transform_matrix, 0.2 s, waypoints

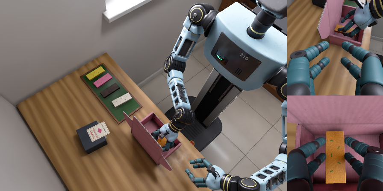R 524 36 71, 59 -1 -81, 0 -100 1, 34, tips 19 -25 131, 19 25 131, -19 27 131, -19 -26 131. L 513 217 196, 24 -73 -64, -95 -31 0, 23, tips 19 20 131, 19 -19 131, -19 -19 131, -19 20 131. Base. Camera 776 160 1079, -32 -33 -89, -77 64 4
right matrix: 0.811 -0.004 0.585 0.524 0.000 -1.000 -0.007 0.036 0.585 0.006 -0.811 0.071; gripper: 0.034; thumb: 0.019 -0.025 0.131; index: 0.019 0.025 0.131; middle: -0.019 0.027 0.131; ring: -0.019 -0.026 0.131
left matrix: 0.202 -0.950 0.237 0.513 -0.611 -0.312 -0.728 0.217 0.765 0.002 -0.644 0.196; gripper: 0.023; thumb: 0.019 0.020 0.131; index: 0.019 -0.019 0.131; middle: -0.019 -0.019 0.131; ring: -0.019 0.020 0.131
base: 0.000 0.000 0.000

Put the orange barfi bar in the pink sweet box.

right matrix: 0.810 0.001 0.586 0.524 0.000 -1.000 0.002 0.036 0.586 -0.002 -0.810 0.033; gripper: 0.040; thumb: 0.019 -0.031 0.131; index: 0.019 0.031 0.131; middle: -0.019 0.024 0.130; ring: -0.019 -0.023 0.130
left matrix: 0.202 -0.950 0.237 0.513 -0.611 -0.312 -0.727 0.217 0.765 0.002 -0.644 0.196; thumb: 0.019 0.019 0.131; index: 0.019 -0.020 0.131; middle: -0.019 -0.020 0.131
